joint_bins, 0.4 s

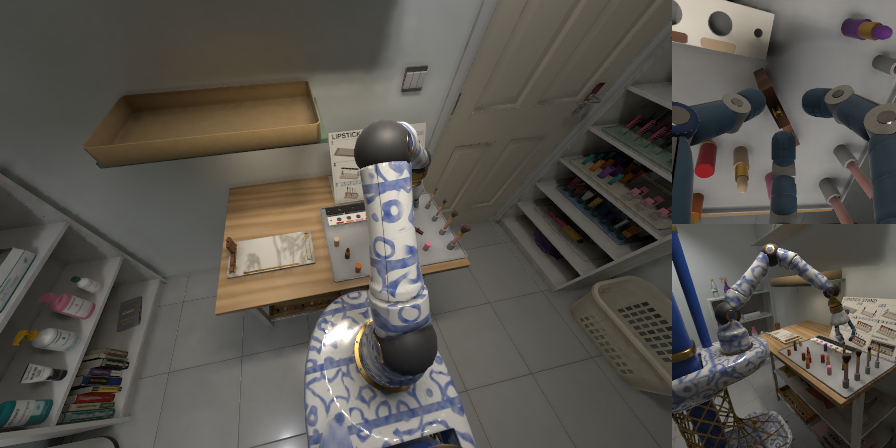R joints -4 43 -40 100 37 36 53, 534 -250 114, 16 -19 -97, -28 -95 14, 29, tips 0 -23 146, 19 11 146, -19 11 146. Torso joints 506. Base. Head -11 54. Camera 12 137 771, 58 -12 -80, -20 -98 0

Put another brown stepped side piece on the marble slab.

148 130 148 112 107 146 51 51 128 128 128 128 128 128 128 128 128 128 128 128 128 128 128
